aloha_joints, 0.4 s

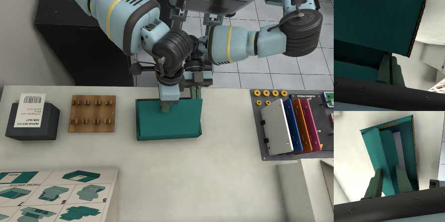R joints 144 32 -101 93 96 -81 -39, 591 -148 146, 25 3 -97, -95 -17 -25, 27. L joints 137 -6 -119 103 34 -101 130, 569 -35 91, 95 18 -26, -19 98 -3, 2. Torso joints 309. Base. Camera 815 -180 724, -33 7 -94, -9 99 10
[2.400, -0.112, -2.086, 1.795, 0.597, -1.755, 2.271, 0.02, 2.513, 0.561, -1.759, 1.632, 1.671, -1.414, -0.683, 0.25, 0.309, 0.000, 0.000, 0.000]

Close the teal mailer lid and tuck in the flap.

[2.387, -0.134, -2.059, 1.862, 0.606, -1.840, 2.297, 0.13, 2.509, 0.559, -1.761, 1.627, 1.666, -1.408, -0.686, 0.23, 0.308, 0.000, 0.000, 0.000]
